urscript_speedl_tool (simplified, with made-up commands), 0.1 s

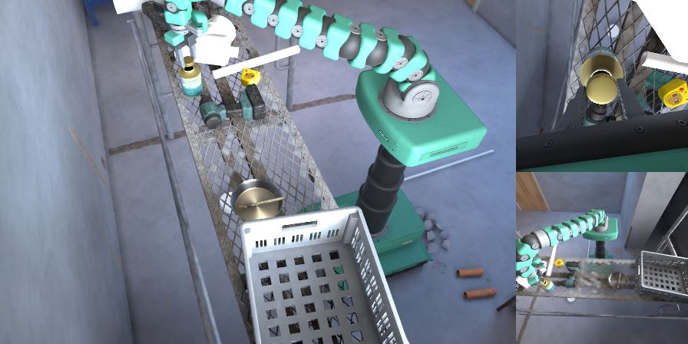R -250 912 1137, 0 100 0, 66 0 75, 42. Camera 1055, -1 81 59, 100 2 0

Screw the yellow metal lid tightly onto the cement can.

speedl(in_tool([0.005, -0.005, 0.026, 0.00, 0.00, 0.00]), a=5)
rq_move(181)
